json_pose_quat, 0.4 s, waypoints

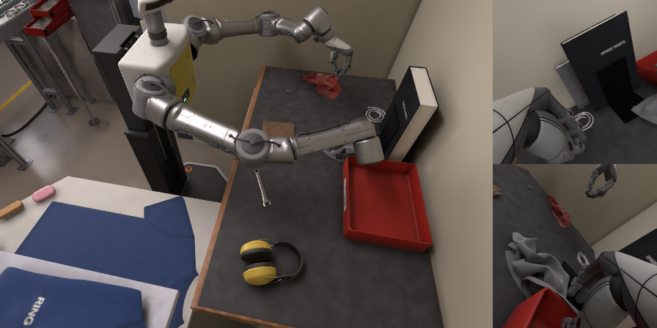R 847 -145 998, 27 18 -95, 5 98 20, 31, tips 15 27 134, 25 74 135, 6 73 135, -11 74 131. L 733 187 1124, 10 -17 -98, -99 1 -10, 0, tips 18 -46 134, 26 -56 136, 7 -55 135, -11 -56 132. Base. Camera 553 -904 1820, -12 61 -78, 98 19 -1
{"right": {"position": [0.847, -0.145, 0.998], "rotation": [0.132, 0.038, 0.986, 0.095], "gripper": 0.031, "thumb": [0.015, 0.027, 0.134], "index": [0.025, 0.074, 0.135], "middle": [0.006, 0.073, 0.135], "ring": [-0.011, 0.074, 0.131]}, "left": {"position": [0.733, 0.187, 1.124], "rotation": [0.025, 0.697, -0.710, 0.097], "gripper": 0.000, "thumb": [0.018, -0.046, 0.134], "index": [0.026, -0.056, 0.136], "middle": [0.007, -0.055, 0.135], "ring": [-0.011, -0.056, 0.132]}, "base": [0.000, 0.000, 0.000]}

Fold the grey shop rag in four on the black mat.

{"right": {"position": [0.846, -0.140, 0.999], "gripper": 0.021, "thumb": [0.015, 0.032, 0.135], "index": [0.025, 0.069, 0.135], "middle": [0.006, 0.068, 0.135], "ring": [-0.011, 0.068, 0.131]}, "left": {"thumb": [0.018, -0.049, 0.133], "index": [0.025, -0.054, 0.135]}}
